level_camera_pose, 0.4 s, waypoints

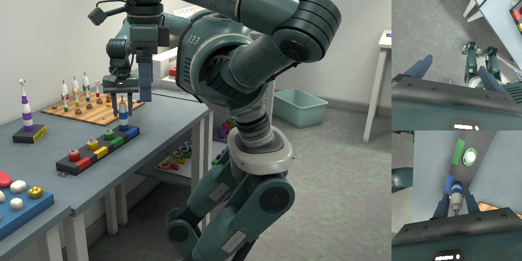R -233 493 1262, 0 100 0, -99 0 -13, 36. L -92 243 767, 0 100 0, -8 0 100, 110. Base. Camera 1381, 1 40 92, 100 -1 0
R442623565500600500401500487036 L477561442500600500492500600110 B500500500

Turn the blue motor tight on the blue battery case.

R442623565500600500454500411036 B501500500
